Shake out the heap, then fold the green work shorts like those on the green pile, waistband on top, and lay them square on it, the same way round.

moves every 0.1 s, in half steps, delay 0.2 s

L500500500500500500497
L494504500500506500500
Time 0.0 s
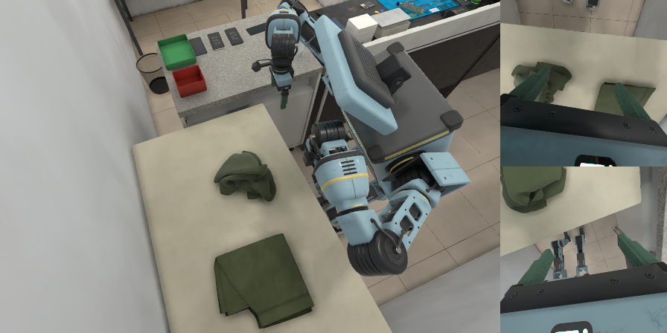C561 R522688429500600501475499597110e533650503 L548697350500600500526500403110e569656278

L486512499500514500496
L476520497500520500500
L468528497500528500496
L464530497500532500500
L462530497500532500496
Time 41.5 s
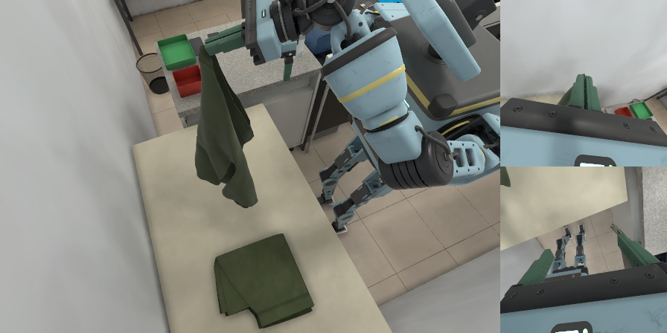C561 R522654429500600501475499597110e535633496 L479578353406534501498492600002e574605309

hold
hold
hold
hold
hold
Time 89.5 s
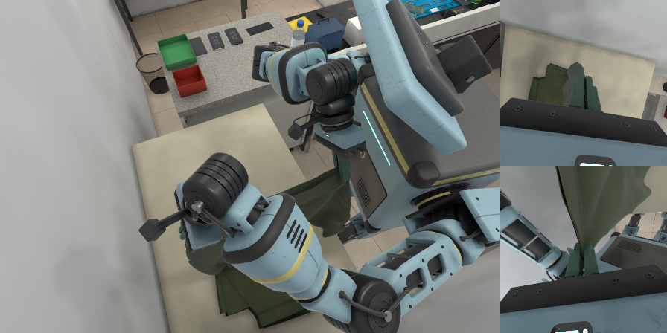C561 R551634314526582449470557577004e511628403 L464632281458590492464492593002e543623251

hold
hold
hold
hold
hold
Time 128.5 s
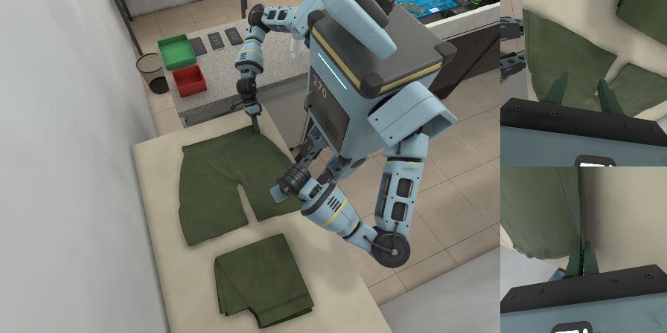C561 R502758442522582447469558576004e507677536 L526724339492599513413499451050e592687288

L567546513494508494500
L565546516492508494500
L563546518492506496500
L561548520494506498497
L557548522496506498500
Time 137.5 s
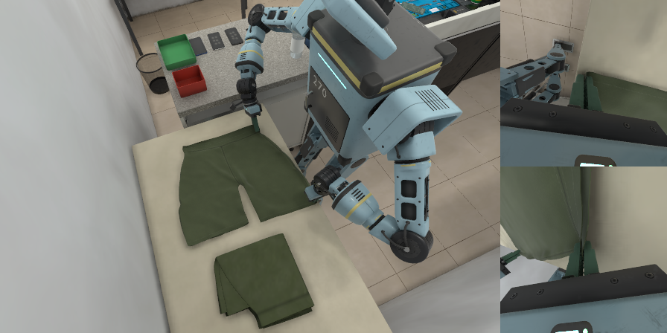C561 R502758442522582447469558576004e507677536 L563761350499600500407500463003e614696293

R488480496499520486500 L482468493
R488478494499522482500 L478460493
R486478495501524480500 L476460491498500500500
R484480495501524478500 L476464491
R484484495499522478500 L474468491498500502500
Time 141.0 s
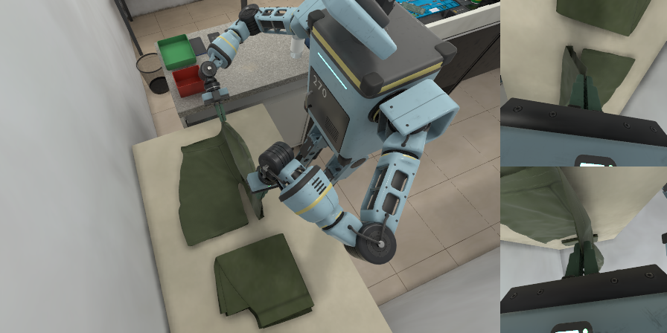C561 R466724429530559425593500537004e497672528 L504698329481598493409480464003e571667287

B503500500
B514500500
B528500500
L492504496500500500500 B535500500
B531500500
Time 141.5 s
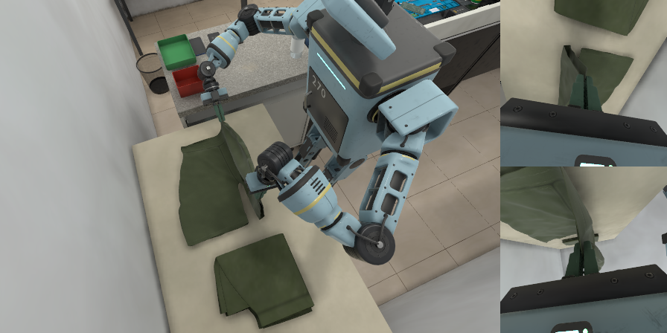C561 R464724428529559425593501537004e495672527 L501698328480598492409479464003e568667286

L500500500 B517500500
hold
hold
hold
hold
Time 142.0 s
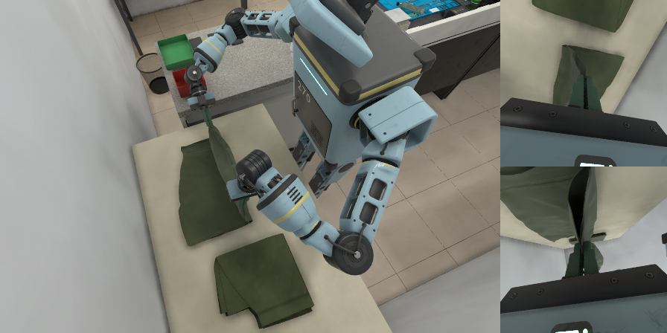C561 R452724424530559425593500537004e483672522 L490698324481598493409479464003e557667281

hold
hold
hold
hold
hold
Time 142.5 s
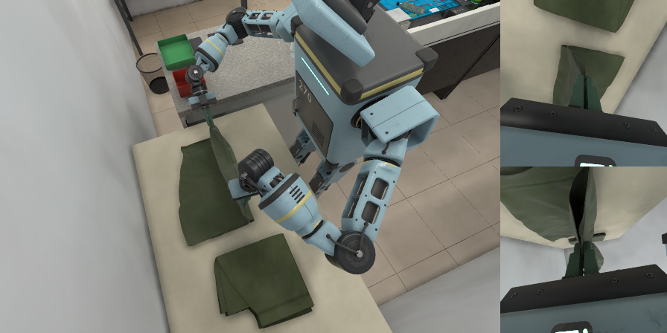C561 R453724424530559425593500537004e484672523 L491698324481598493409479464003e557667281

hold
hold
hold
hold
hold
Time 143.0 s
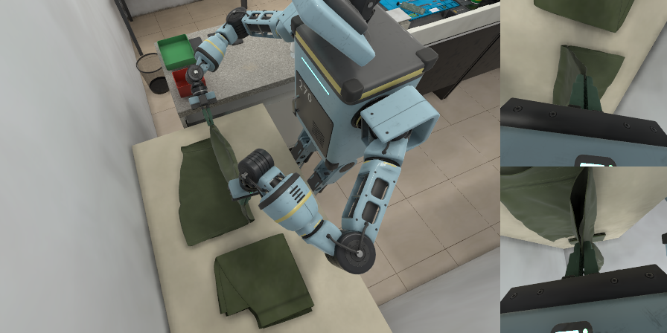C561 R453724424530559425593500537004e484672523 L490698324481598493409479464003e557667281

hold
hold
hold
hold
hold
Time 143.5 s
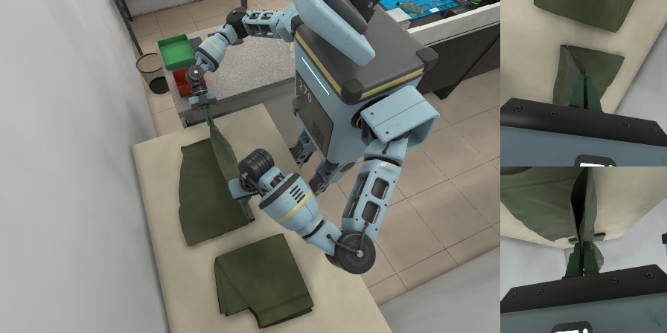C561 R453724424530559425593500537004e484672523 L490698324481598493409479464003e557667281

hold
hold
hold
hold
hold
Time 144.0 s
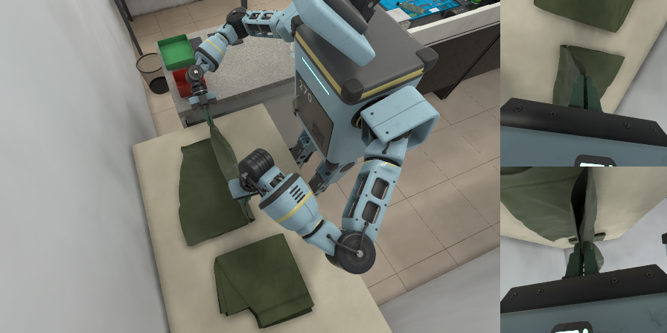C561 R453724424530559425593500537004e484672523 L490698324481598493409479464003e557667281

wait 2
R498500500 L498500500
R490508496504506496500 L486508495500500502500
R478516493510510490500 L472516489498500504500
R468522491513514483500 L459524486498500504500
R462526489517520481500 L451530484498500504500
R464528489519520481500 L449532484498500506500
R466526489517520481500 L451532484496500506500
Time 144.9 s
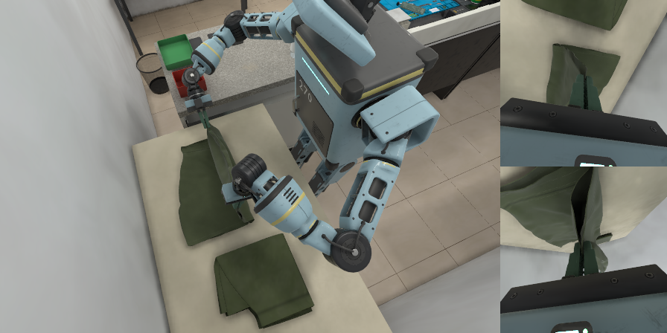C561 R447728422529562427595489528004e481673519 L483702321478597492410477464003e556668282

R470526491517522483500 L453534484496500506500
R470524491519524485500 L453538484498500506500
R472522493520524487500 L457538486
R474522493520524489500 L457540486498500504500
R476522493520524489500 L457540488
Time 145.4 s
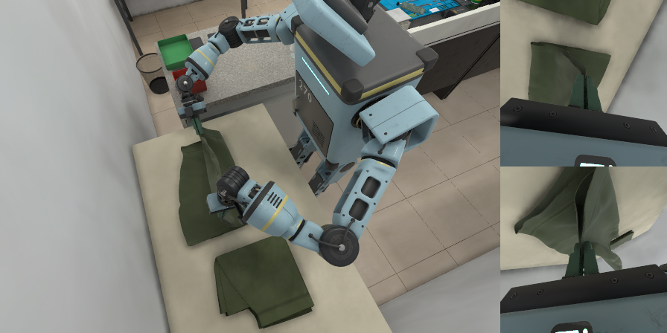C561 R439735420526569432596471507004e476674510 L471711317474596490411472465003e551672286

R476520493518524489500 L459542488498500504500
R478520495518524489500 L461542487
R480520495520526487500 L463542487498500504500
R480518493518526489500 L463538487
R480518495518526489500 L465538487500500504500
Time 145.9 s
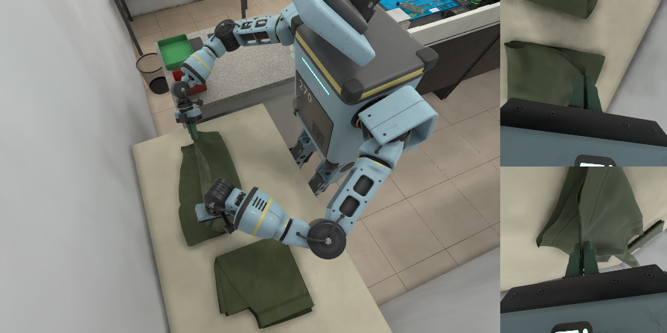C561 R432741418518579441589461476004e472673503 L459724313472595489411469465003e546676291

R482516495516526489500 L468538489500500504500
R482516495516528491500 L468538489498500504500
R482516495514528493500 L468536489
R482514495514528491500 L470536489
R484516497516528491500 L472538491498500504500
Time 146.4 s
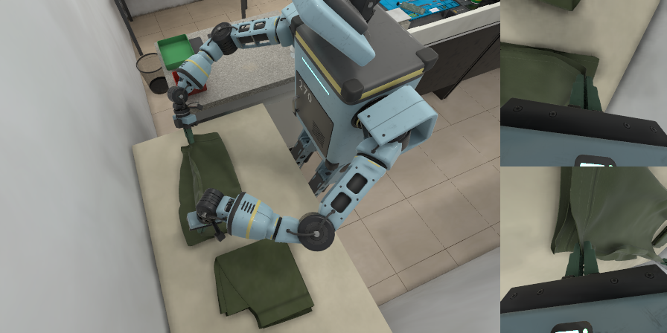C561 R426746416512586450575459448004e469672496 L449735310469594488412467466003e541680297

R484514497516528491500 L472538491
R484516495514530493500 L472538489
R484516495512530494500 L474538491500500502500
R486516497512526494500 L476536493498500504500
R488512496510524496500e493492478 L480532495
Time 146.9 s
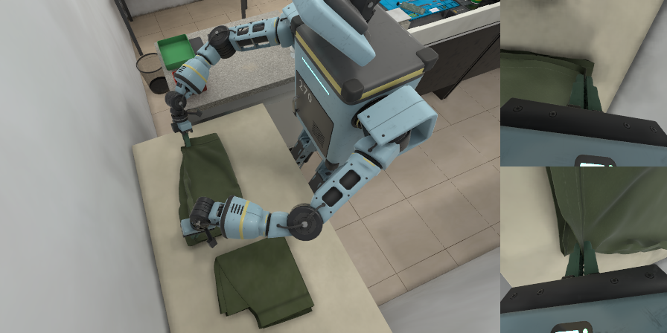C561 R422751415507591459554462425004e467671489 L441745307467594487413465466003e535683305

R490510498506520498500 L486524495
R492508498504514498500 L490516496500498502500
L494508498
hold
hold
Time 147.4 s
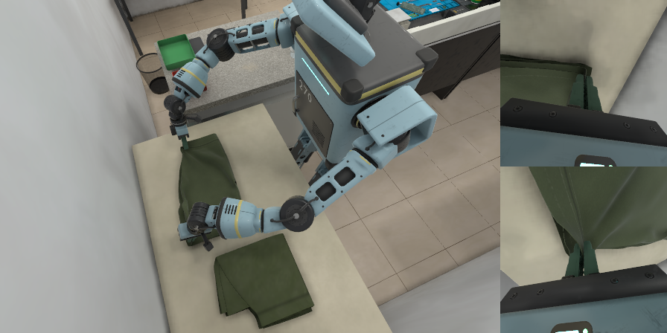C561 R419754414503593464538466414004e466671484 L437752306466593487414463466003e531684311

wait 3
R498502498 L500504500
R496504496 L498508500
R496508494 L496512500
R494508494 L494512500
R492508494 L494512500
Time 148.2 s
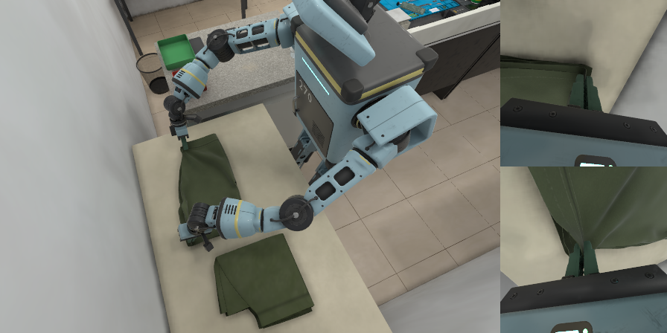C561 R419754413503593464538466414004e466671483 L437753305465593486414463466003e530685312

R494508494 L496510500
R496506494 L498508498
R496504496 L498506500
hold
L498500500
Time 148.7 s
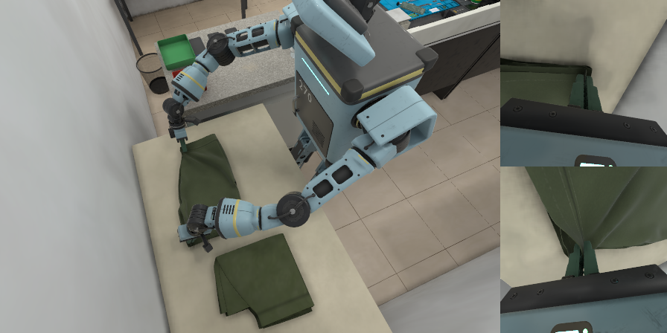C561 R417756412504593464538466414004e466673479 L436756305465593486414463466003e529685315

hold
hold
R498500500500502500520 L500500500500500500519
hold
R500500500500500500500
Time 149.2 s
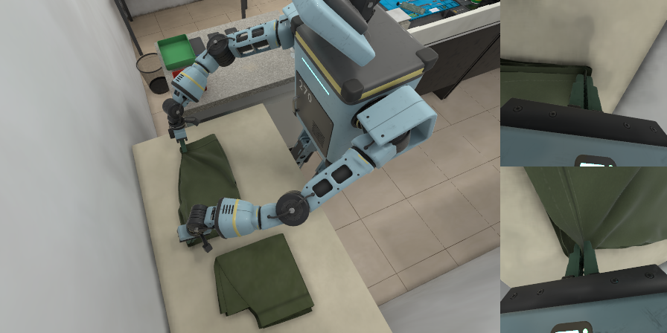C561 R417756412503593464538466414004e466673479 L435757305465593486414463466003e528685316

hold
hold
hold
R496488506500500500506 L496490498500500500504
R494476512500500500515 L494478496500500500512
R495468516 L494466496
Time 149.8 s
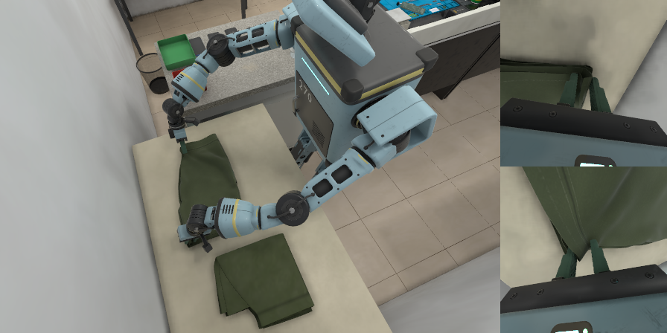C561 R417756412503593464537466414024e466673479 L435757305465593486414463466022e528685316

R495466520502500500503 L498462496500500498503
R497462516508500500500 L500456496
R501464514512500498504 L504456496502500496503
R505466514512500498500 L510458494502500494500e501476480
R507466514512500500500 L510456496502502494503
